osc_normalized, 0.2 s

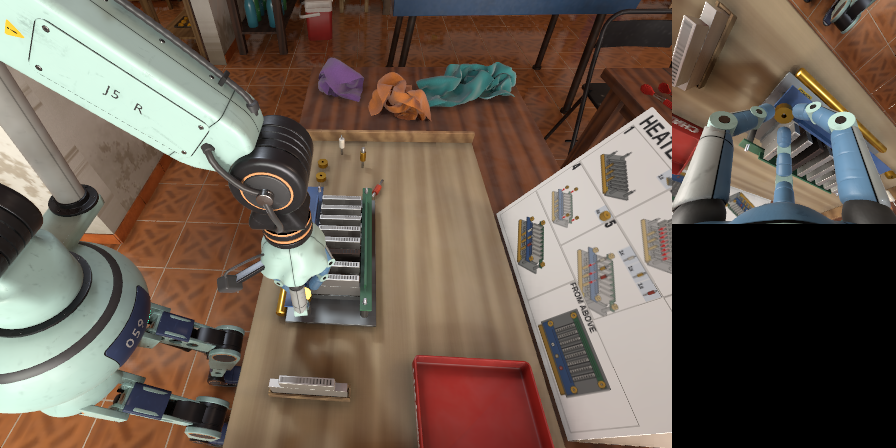R 407 -4 101, 0 0 -100, -16 99 -1, 25, tips 0 -21 147, 18 10 146, -18 11 146. Base. Camera 488 -250 566, -6 63 -77, 100 5 -3

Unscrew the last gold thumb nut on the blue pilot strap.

[0.000, 0.000, 0.000, 0.013, -0.004, -0.662, 0.63, 0.000, 0.000, 0.000, 0.000, 0.000, 0.000, 0.000, 0.000, 0.000, 0.000, 0.000, 0.000]
